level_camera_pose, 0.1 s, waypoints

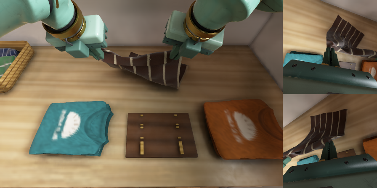R 94 248 313, -13 89 44, 97 21 -14, 2. L -120 249 313, 13 89 44, 99 -13 -4, 3. Base. Head 0 54. Camera 1237, 0 81 58, 100 0 0
R524562328487589544597521486002 L470562328513589544599487496003 B500500500 E500500

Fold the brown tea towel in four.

R523549326486589543597522486005 L469549326513589543599488496005
